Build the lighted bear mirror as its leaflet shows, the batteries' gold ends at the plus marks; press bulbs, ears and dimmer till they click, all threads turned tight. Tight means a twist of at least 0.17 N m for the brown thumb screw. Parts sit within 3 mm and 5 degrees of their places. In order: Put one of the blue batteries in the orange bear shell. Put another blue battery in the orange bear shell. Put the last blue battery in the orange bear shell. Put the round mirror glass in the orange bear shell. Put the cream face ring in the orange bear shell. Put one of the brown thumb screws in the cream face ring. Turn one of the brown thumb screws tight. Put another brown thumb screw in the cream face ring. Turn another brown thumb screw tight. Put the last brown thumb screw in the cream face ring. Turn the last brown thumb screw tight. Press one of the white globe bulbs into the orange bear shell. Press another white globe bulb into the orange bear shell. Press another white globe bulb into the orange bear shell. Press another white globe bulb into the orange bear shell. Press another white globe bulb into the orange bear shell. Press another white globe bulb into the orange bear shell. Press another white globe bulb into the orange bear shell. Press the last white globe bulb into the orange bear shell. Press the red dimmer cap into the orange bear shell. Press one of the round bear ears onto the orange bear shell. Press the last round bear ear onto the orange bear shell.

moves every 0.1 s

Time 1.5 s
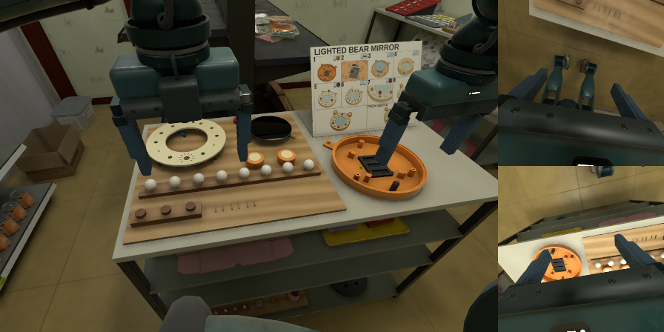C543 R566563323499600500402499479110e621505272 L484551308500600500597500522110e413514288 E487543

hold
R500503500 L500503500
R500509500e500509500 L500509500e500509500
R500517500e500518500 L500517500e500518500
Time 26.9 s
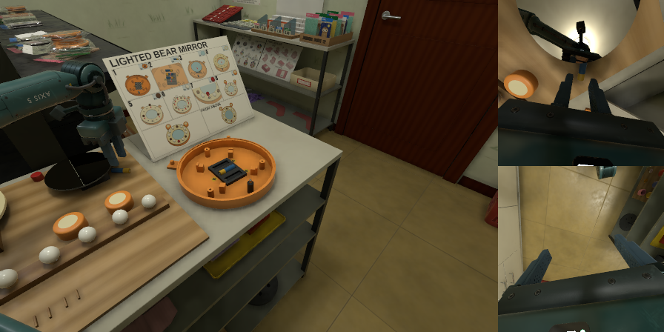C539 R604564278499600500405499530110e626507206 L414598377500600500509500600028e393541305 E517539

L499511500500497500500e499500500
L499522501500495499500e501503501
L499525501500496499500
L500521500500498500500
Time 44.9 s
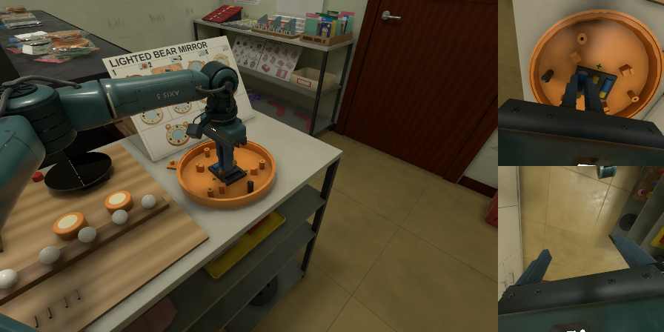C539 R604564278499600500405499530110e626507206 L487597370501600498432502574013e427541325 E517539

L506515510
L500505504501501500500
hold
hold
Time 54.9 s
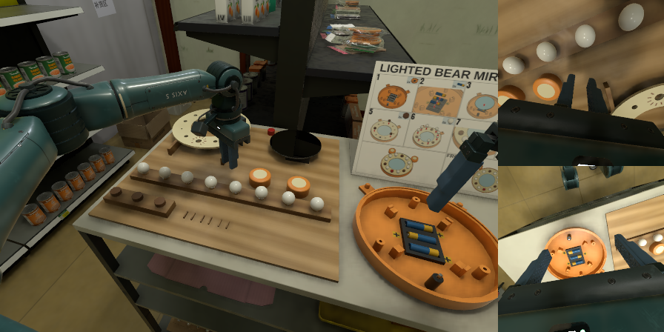C539 R569557294490599500406490534110e628524245 L488597373500600499434501575022e430541326 E517539

R498495501500500493500e493484506
R499496501500500494500e495487504
R500496501500500496500e496490502
R500497500500500497500e498494501
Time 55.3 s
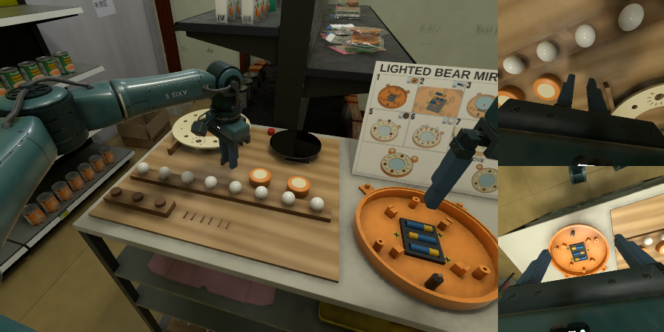C539 R568555294499600500406499534110e625518247 L488597373501600499434501575022e430541326 E517539

Re499498501
hold
hold
R499500503500502500460 L502500502501499499492
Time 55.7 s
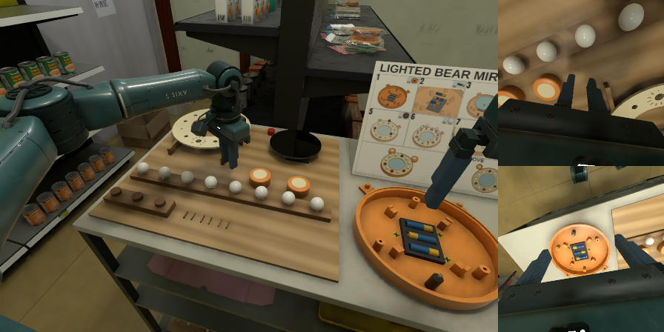C539 R568555294500600500406500534110e625518247 L488597373501600500434501575022e430541326 E517539

R498502516498511501460 L510499513504495494500
R497505531495522502460 L519497526508490490492
R496506539493530503460 L523497532510487487494
R495506541493533504460e483498526 L523497532512486486500
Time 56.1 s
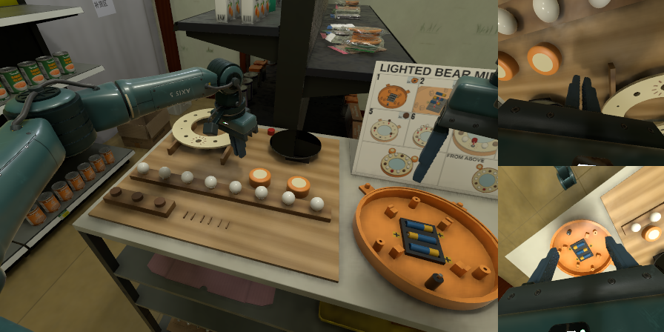C539 R567556305496600493419501559081e620517255 L495596382513599510425503567006e432542326 E517539

R494505540494534505460e483498523 L522496531514486486497
R494505540494535506460e484501521 L522495531515486487500
R494505540495535507460e486503519 L521495531515486487500
R494505539496535508460 L521495532515485488500
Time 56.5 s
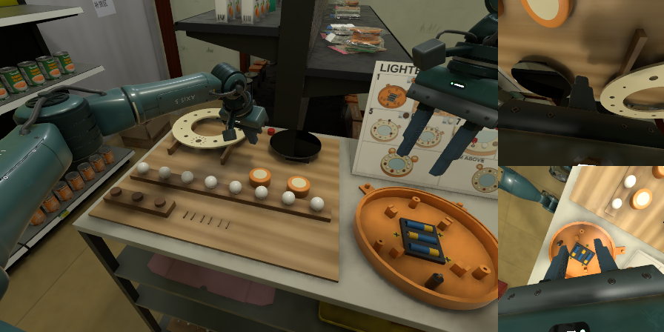C539 R565558323483598489459503591045e613517265 L504594395527590534414506550000e433545326 E517539

R494505538498534508460 L521495532516485489500
R494505538498535508465 L521496533517486490500
R495504538499535508500 L519501531515489492500
R495505539500535509500 L516506526512491494500
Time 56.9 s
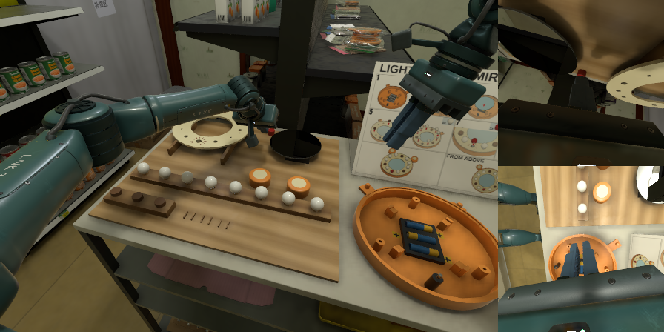C539 R562561341467594500515505599004e608520271 L514594410529574560406510533000e441548327 E517539

R496505539502534509500 L510506515507495497500
R496504540503535508500
R496503540504535508500e495500504
R497503541505535507500
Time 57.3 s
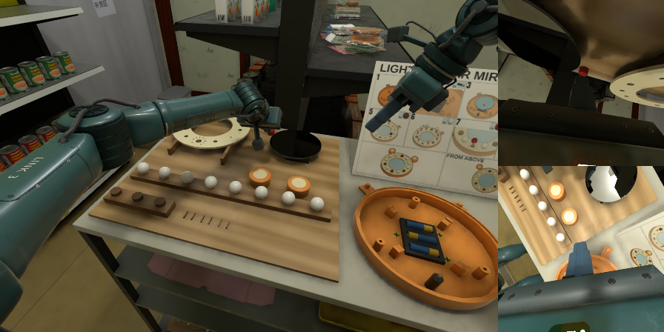C539 R560563358461589523561507579000e606522274 L515594413528571564405510530000e444549327 E517539

R499503541506535507500
R499503541507535506500
R499504542507535505500
R500505543508535504500
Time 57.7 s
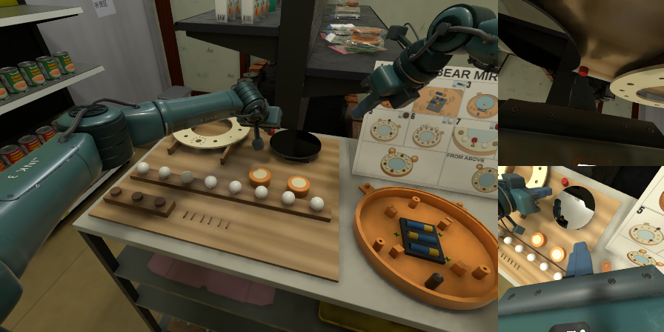C539 R560564376472583549592508539000e601521278 L515594413528571564405510530000e444549327 E517539

R501508543509535503500
R502513542509535502500
R503520540509535501500
R503528535509533500500
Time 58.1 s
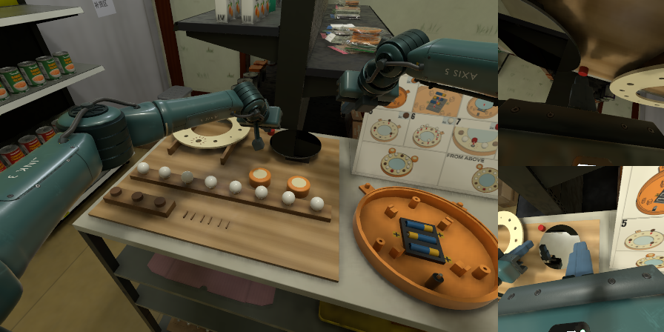C539 R561571394499575566599510490000e588521285 L515594413528571564405510530000e444549327 E517539

R502540525507525499500
R501549514505516499500
R501548506503508499500
R501538501
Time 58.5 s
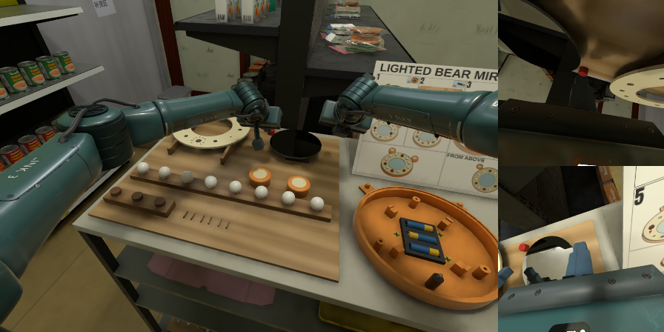C539 R561588399513571569595510471000e576531291 L515594413528571564405510530000e444549327 E517539

R500521500
R500506500
hold
hold
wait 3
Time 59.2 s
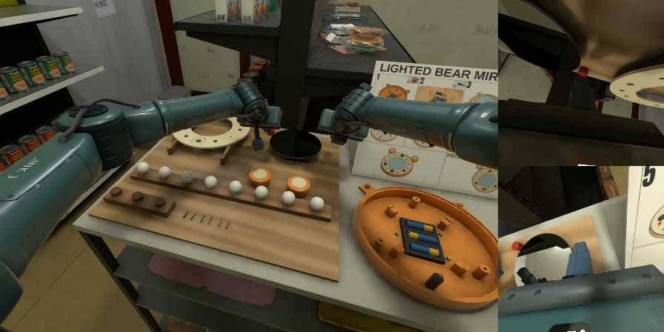C539 R561594399514571569595510470000e575534292 L515594413528571564405510530000e444549327 E517539

L501500501
hold
hold
hold
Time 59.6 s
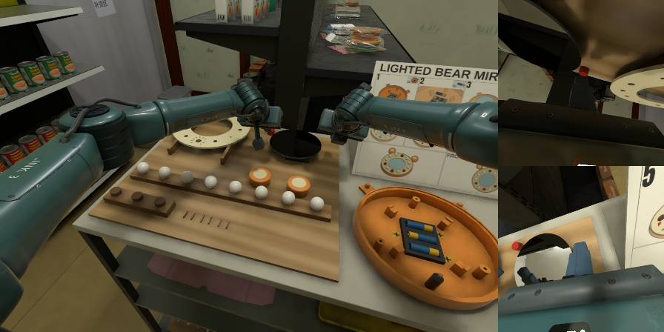C539 R561594399514571569595510470000e575534292 L515594413528571564405510530000e444549327 E517539

R495511501 L496506502500499500500
R491521502 L493512505
R492524502499500500500 L495517504
R496519501 L500517501
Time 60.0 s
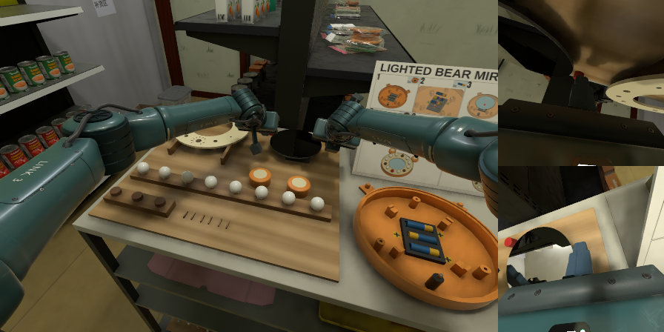C539 R558601399514572568595510470000e572539293 L514600414528571564405510529000e445551327 E517539

R498515500 L503515499
R498511501 L502511499
R496507501 L503506499
R496503502 L505503498
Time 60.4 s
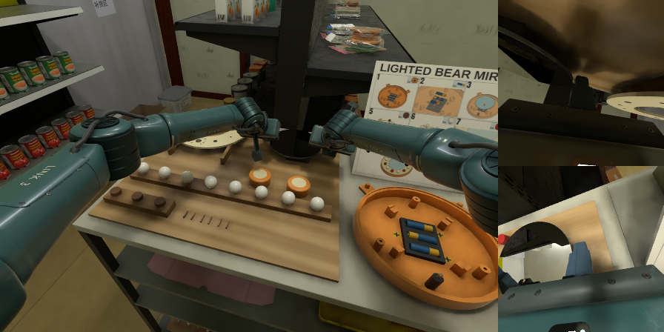C539 R557605400514572568595510470000e569543293 L515604414528571564405510529000e446554327 E517539

R495501501 L505501498
R496500501 L504501499
R497500501 L503501499
R496500501 L504500499
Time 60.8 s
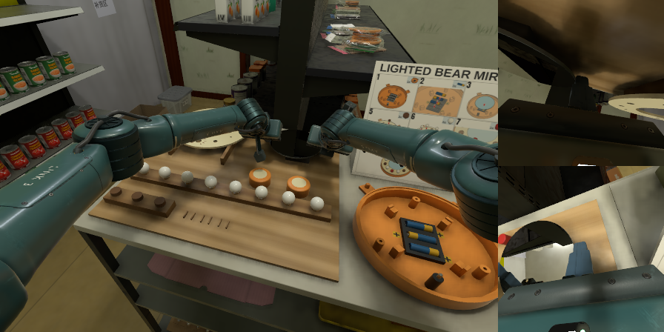C539 R556606400514572568595510470000e567544294 L516604414527571565405510529000e447554327 E517539

hold
hold
R496492501 L504492498
R496483499 L503483497
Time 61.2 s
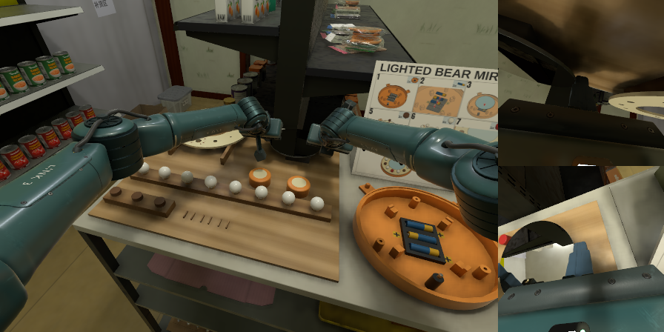C539 R556604400515572568595509470000e567543293 L516602413527572565405510529000e447553327 E517539

R495474493 L502475491e491484503
R493474484 L500474482
R491482472e528468492 L498482470
R489492464501500501500e532476489 L496492461
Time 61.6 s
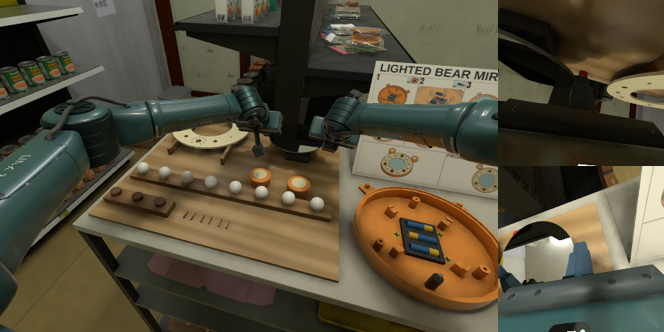C539 R554596391515572568595509470000e576531291 L514594405526571565405509529000e440548327 E517539

R488496462 L496497460499501500500
R489497465 L497498463
R490497472 L498498470
R492499479 L499499477
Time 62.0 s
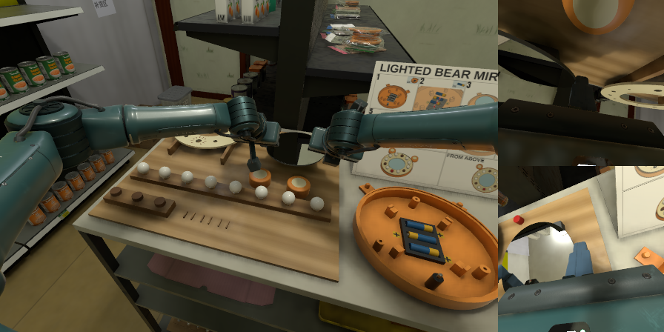C539 R552595378515571568595510469000e585524287 L511594392526572565405509529000e429547325 E517539

R494499489 L502499486
R495499496
L504498498
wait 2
R496499500
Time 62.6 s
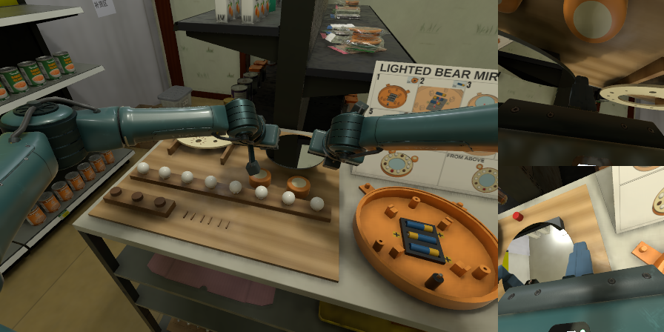C539 R551595376515572568595510469000e586523286 L511594389526572565405509528000e428547325 E517539

B500498500
B500496500
B500494500
B500493500
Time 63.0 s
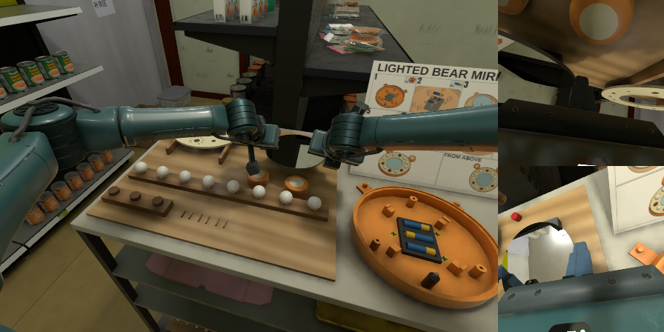C539 R551595376515572568595510469000e586523286 L511594389526572564405509528000e427547325 E517539

B500492500
B500491500
B500490500
B500490500
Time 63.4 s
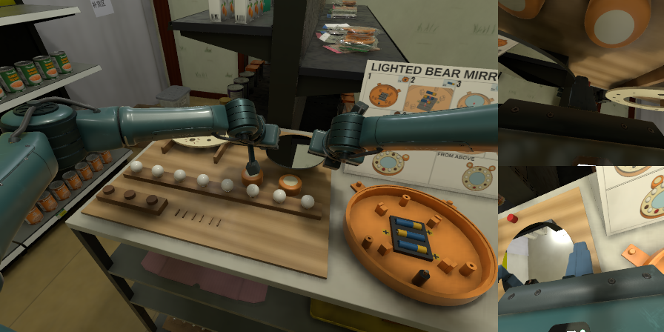C539 R551595376515572568595510469000e586523286 L511594389526572564405509528000e427547325 E517539

B500490500
B500490500
B500490500
B500491500
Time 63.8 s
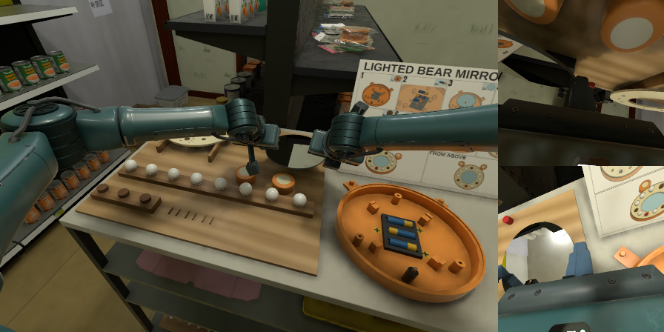C539 R551595376515572568595510469000e586523286 L511594389526572564405509528000e427547325 E517539

B500492500
B500493500
B500495500
B500496500
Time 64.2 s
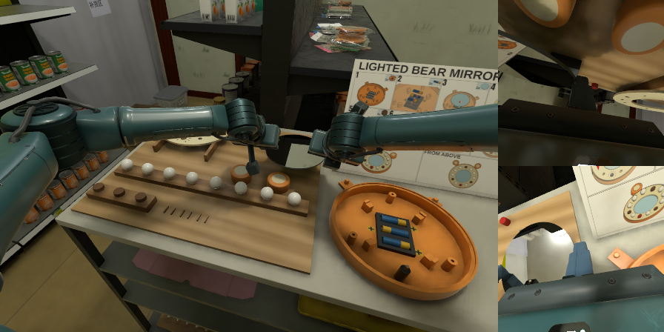C539 R551595376515572568595510469000e586523286 L511594389526572565405509528000e427547325 E517539

hold
hold
B500499500
B500497500
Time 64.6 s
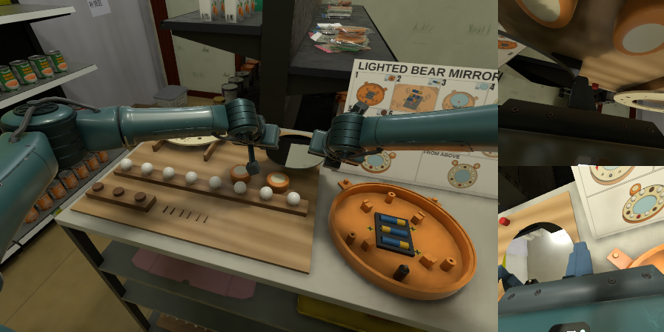C539 R551595376515572568595510469000e586523286 L511594389526572564405509528000e428547325 E517539

B500495500
B500493500
B500492500
B500491500
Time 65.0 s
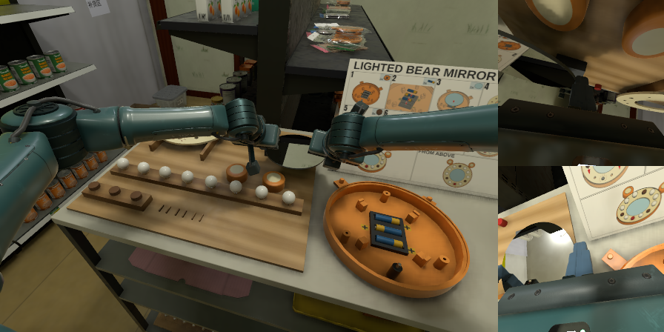C539 R551595376515572568595510469000e586523286 L511594389526572564405509528000e427547325 E517539

B500490500
B500490500
B500490499
B500491499
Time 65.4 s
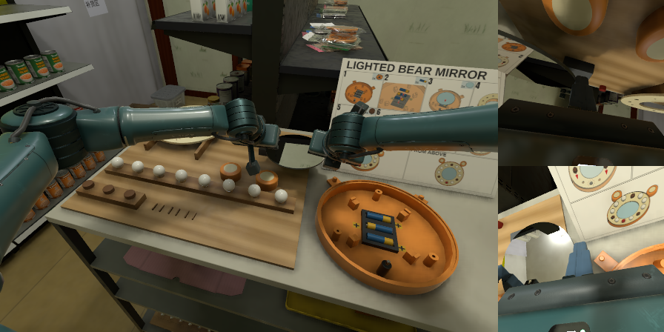C539 R551595376515572568595510469000e586523286 L511594389526572564405509528000e427547325 E517539

B500491500
B500491501
B500492500
B499494500
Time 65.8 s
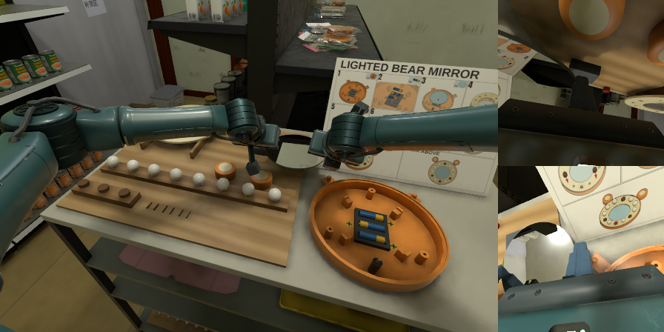C539 R551595376515572568595510469000e586523286 L511594389526572564405509528000e427547325 E517539

B499496500
hold
B501499500
hold
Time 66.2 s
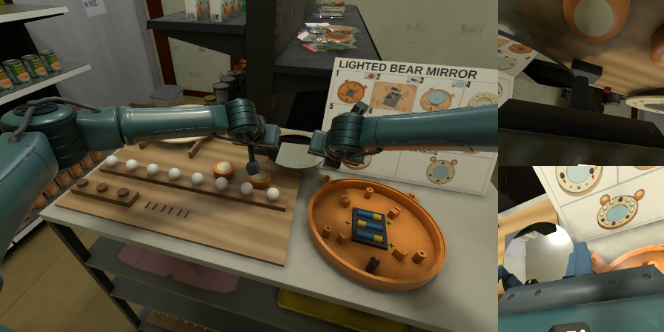C539 R551595376515572568595510469000e586523286 L511594389526572564405509528000e428547325 E517539

hold
hold
hold
hold
R501499493 L509498490
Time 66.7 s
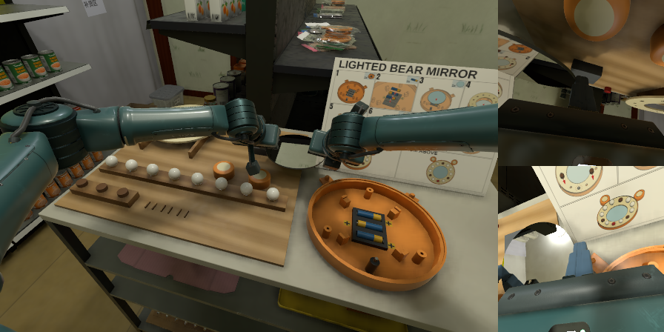C539 R551595375515572568595510469000e586523286 L511594389526572565405509528000e428547325 E517539

R508498484 L516498482
R514498475 L523498473
R518499470501499500500 L526498468
R521499467 L528498464
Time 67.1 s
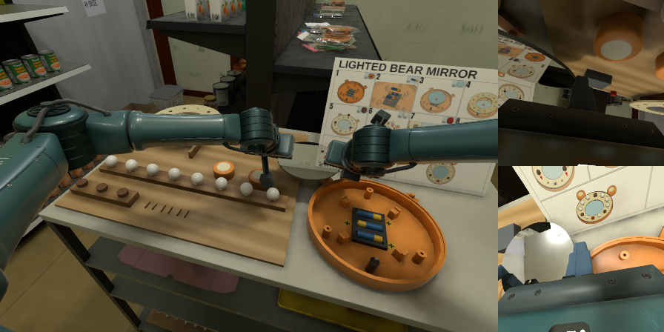C539 R559595364515571568595509469000e596520281 L519594378526572565405509528000e431548326 E517539

R522499465e536501475 L530498462
R523499464 L531499461
R523500463 L530499461e524500503
R523499463e533505467 L530499461e526499502
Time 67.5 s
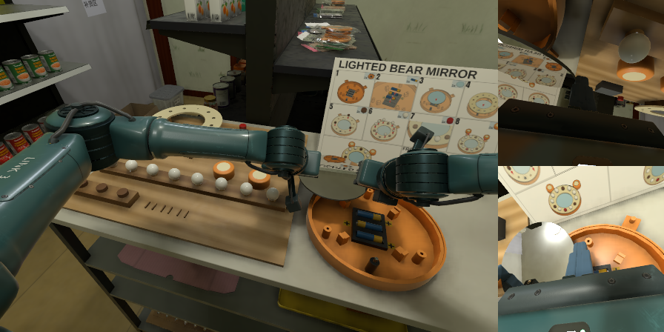C539 R571595349515571568595509469000e610520269 L530594363526572565405509528000e440549327 E517539

R523499464e534511464 L530498461
R524500463e532513461 L531499461
R523501464e530516458 L530499461
R520505467e525517461 L527504464
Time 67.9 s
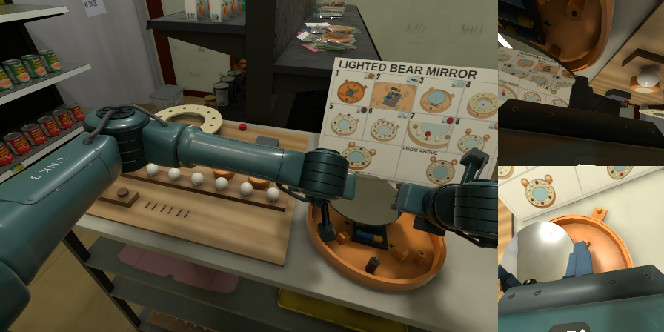C539 R582596333515571568595510469000e624525253 L542594347526572565405509528000e453550327 E517539

R517510472e519519466 L523510470
R510516482e512519479 L516516480
R502518493e505517493 L508517491
R498511499 L504511497
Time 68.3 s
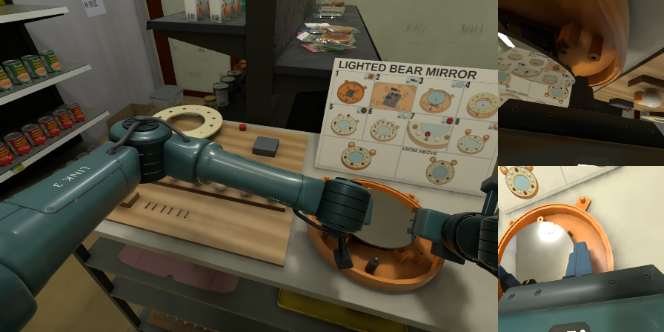C539 R586602327515572568595510469000e630533243 L546601341526572565405509528000e460553326 E517539

hold
hold
hold
R496503501 L503502498
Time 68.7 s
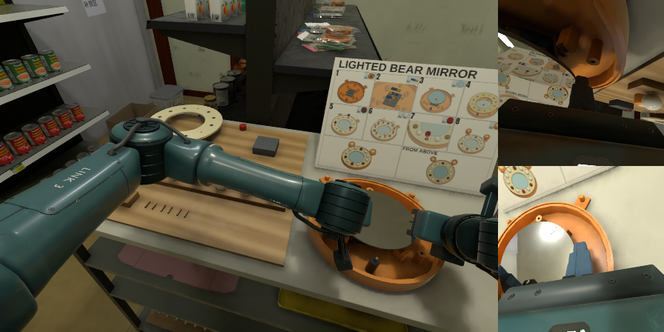C539 R586603327515571568595510469000e630534243 L547601341526572565405509528000e460554326 E517539

R496507500501499502500 L503504498500501500500
R496508500 L503505498
R496506501 L503505498
R495504501 L503505498
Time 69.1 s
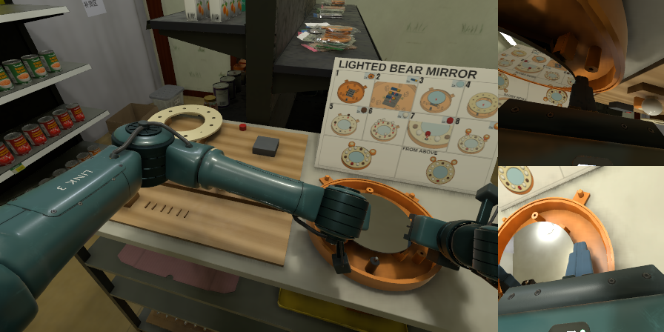C539 R586606327514571569594511469000e630536244 L546604341525572565404508529000e461555325 E517539

R496503501 L503503498
R496502501 L503502497
R496502501 L503502498
R496502500 L503502498
